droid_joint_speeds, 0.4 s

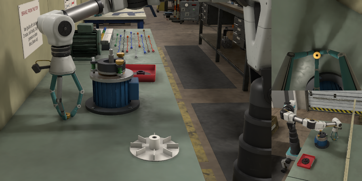R joints 90 20 -103 61 -86 76 -43, 650 -49 14, 0 0 -100, -10 -100 0, 23, tips 0 -17 199, 16 9 199, -16 9 199. Torso joints 328. Base. Camera 428 1027 466, -1 -95 -32, -100 1 -1

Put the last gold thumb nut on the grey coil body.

[0.04, 0.02, 0.01, 0.03, 0.02, 0.04, 0.00, 0.96, 0.000, 0.016, -0.006, -0.019, -0.013, -0.008, 0.019, -0.011, -0.008, 0.000, 0.000, 0.000, 0.000]
